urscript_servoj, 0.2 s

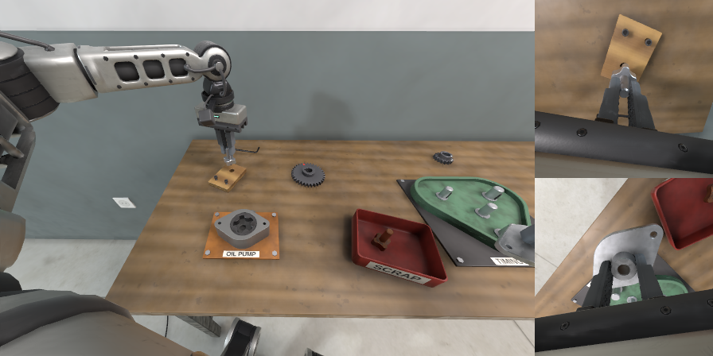R joints 116 73 -103 117 -77 98 -120, 364 -315 965, 0 0 -100, 27 96 0, 29. L joints 104 50 -103 93 -81 87 -139, 481 263 914, 0 0 -100, 0 100 0, 12. Torso joints 333. Base. Head 19 44. Camera 118 26 1210, 68 23 -70, 32 -95 0
servoj([2.0323, 1.2673, -1.7908, 2.0467, -1.3493, 1.7087, -2.0940]) # right
rq_move(187) # right
servoj([1.8128, 0.8752, -1.7939, 1.6168, -1.4192, 1.5252, -2.4219]) # left
rq_move(227) # left
set_torso([0.333])
set_base([0.000, 0.000, 0.0000])
set_head([0.3255, 0.7689])

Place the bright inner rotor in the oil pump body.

servoj([2.0325, 1.2675, -1.7905, 2.0476, -1.3493, 1.7088, -2.0934]) # right
rq_move(254) # right
servoj([1.8969, 0.8845, -1.7882, 1.6891, -1.3642, 1.5812, -2.3334]) # left
rq_move(255) # left
set_base([0.000, 0.000, -0.0002])
